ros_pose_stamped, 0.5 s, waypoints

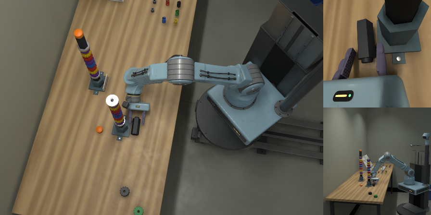R 575 -186 732, 58 64 -50, 74 -67 -1, 47. Base. Camera 760 268 2211, -21 -27 -94, -80 60 1
pose: {position: {x: 0.5753, y: -0.1861, z: 0.7317}, orientation: {x: -0.792, y: -0.348, z: -0.458, w: 0.205}}
gripper: {position: 0.0473}
base: {forward: 0.0000, left: 0.0000, turn_left: 0.000}

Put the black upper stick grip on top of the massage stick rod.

pose: {position: {x: 0.5754, y: -0.1860, z: 0.7319}, orientation: {x: -0.793, y: -0.348, z: -0.457, w: 0.205}}
gripper: {position: 0.0224}
base: {forward: -0.0002, left: 0.0002, turn_left: 0.000}
